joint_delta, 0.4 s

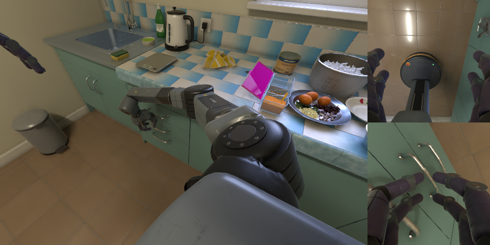R joints 56 49 -70 51 -130 73 131, 672 -564 -13, -1 -44 -90, 54 75 -37, 14, tips 22 -16 176, 22 16 176, -22 16 176, -22 -21 177. L joints 131 4 -116 55 -45 98 -45, 609 -98 568, 0 0 -100, 0 -100 0, 151, tips 22 88 176, 22 -88 176, -22 -88 176, -22 88 176. Torso joints 440. Camera 94 -69 748, 38 -59 -71, -84 -54 0

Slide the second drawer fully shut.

R500502502491501494491501t500500500i500500500m500500500r500503499 L499498500498500501500500
